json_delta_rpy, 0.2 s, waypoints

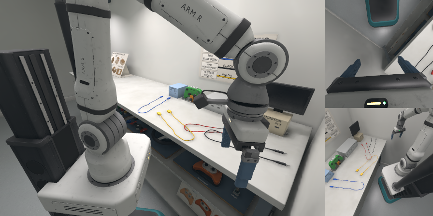R 426 -88 171, 0 0 -100, 0 100 0, 110. Base. Camera 299 -368 434, -12 89 -43, 99 12 -2

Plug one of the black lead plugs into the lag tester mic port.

{"arm": {"position": {"x": 0.1, "y": 0.0, "z": -22.2}, "rotation": {"roll": 0.0, "pitch": -0.1, "yaw": 0.0}}, "base": {"forward": -0.6, "left": 0.0, "turn_left": 0.0}}
